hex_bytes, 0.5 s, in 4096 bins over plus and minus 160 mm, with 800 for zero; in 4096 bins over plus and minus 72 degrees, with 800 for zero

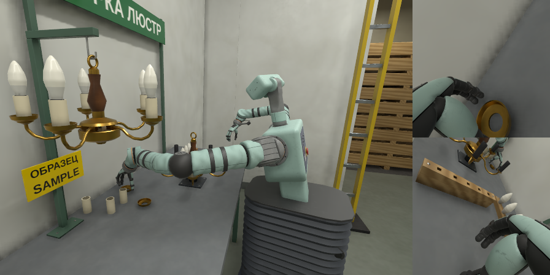R 203 377 1499, 0 100 0, -83 0 -55, 46, tips 13 10 105, 20 68 105, 5 68 106. L -377 473 917, 0 100 0, 85 0 -52, 74, tips 13 4 104, 20 -83 105, 5 -83 105. Base. Camera 498, 0 24 97, 100 -2 0

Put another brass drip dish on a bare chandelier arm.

8008008008008008006D08008008008008008008008008008008098588008008003167FF7A680080184C80080084F800800800800
